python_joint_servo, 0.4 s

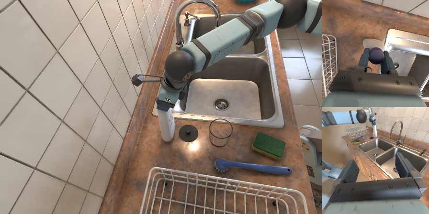R joints 46 19 -21 91 -69 77 -60, 634 -115 1216, -11 99 -7, 98 12 14, 94. L joints 89 15 87 77 -72 -78 133, 502 857 1125, 26 27 -93, 72 -70 0, 31. Torso joints 354. Camera 152 1001 1614, 56 -20 -80, -54 -83 -16
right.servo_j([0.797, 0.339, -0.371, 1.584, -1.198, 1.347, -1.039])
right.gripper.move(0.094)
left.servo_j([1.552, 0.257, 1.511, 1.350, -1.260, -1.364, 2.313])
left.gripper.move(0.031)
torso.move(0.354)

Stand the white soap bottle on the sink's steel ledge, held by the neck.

right.servo_j([0.797, 0.340, -0.370, 1.585, -1.197, 1.347, -1.039])
left.servo_j([1.558, 0.255, 1.504, 1.353, -1.265, -1.370, 2.313])
left.gripper.move(0.021)
